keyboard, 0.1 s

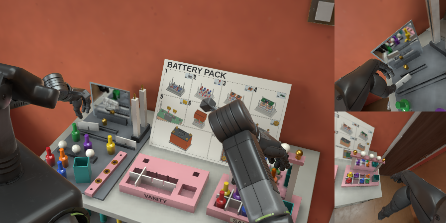R 202 696 711, 0 100 -1, 85 0 53, 96, tips 15 -12 123, 21 106 124, 4 106 125, -13 107 122, -28 104 102. L -323 943 1273, 3 100 7, -31 7 -95, 21, tips 15 -29 124, 24 -65 126, 6 -65 125, -10 -40 66, -21 -39 60. Camera 1039, 0 59 80, 100 1 0

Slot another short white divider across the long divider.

L> a2 f9 w2 q1
